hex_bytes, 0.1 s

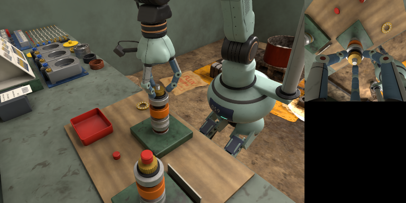R -7 304 471, 0 100 -1, 50 1 86, 43, tips 0 -30 146, 26 15 147, -25 15 146. Base. Camera 1365, -4 60 80, 100 7 0

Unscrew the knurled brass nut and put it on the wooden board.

800800800800800800BAB8008348007CA7D18008277E5801800800800
